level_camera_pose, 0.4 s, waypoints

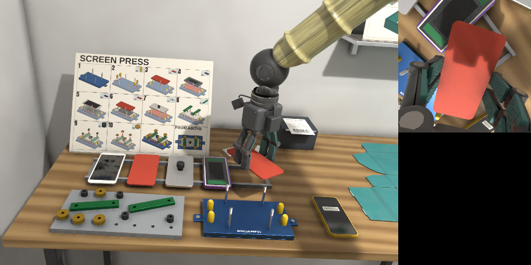R 171 430 724, 0 100 0, 85 0 53, 72. Base. Camera 533, 3 46 89, 100 -7 0
R543608431500600500585500553072 B500500500

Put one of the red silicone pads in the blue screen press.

R538607409500600499525501597063
